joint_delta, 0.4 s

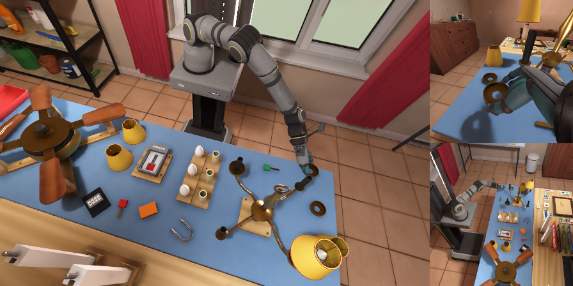R joints -50 69 23 72 63 -36 -6, 384 564 842, 8 66 -74, 99 -12 0, 34, tips 13 7 105, 13 71 106, 5 37 55. Torso joints 586. Base. Camera 818 262 1511, -54 -10 -83, -28 96 6

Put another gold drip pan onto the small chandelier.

R539354530583587452488485t502514499i501487499m500501498 B500500500
